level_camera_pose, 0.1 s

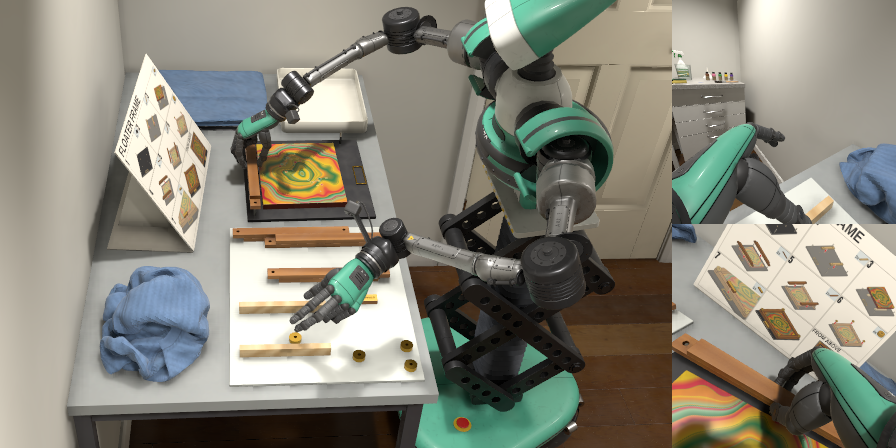R -122 1242 1752, -1 100 -9, -99 -2 -12, 19, tips 16 29 124, 24 63 125, 7 64 125, -10 43 56, -22 41 51. L 19 1148 1159, -74 67 -9, 16 30 94, 96, tips 15 12 123, 24 -106 124, 6 -106 126, -10 -40 67, -21 -39 59. Base. Camera 1300, 4 63 78, 100 -7 0
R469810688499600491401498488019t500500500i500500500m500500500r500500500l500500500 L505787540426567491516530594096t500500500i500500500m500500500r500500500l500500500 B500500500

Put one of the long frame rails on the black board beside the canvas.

R469812688499600492401498488005t502515495i499492498m500493497 Ll500500501
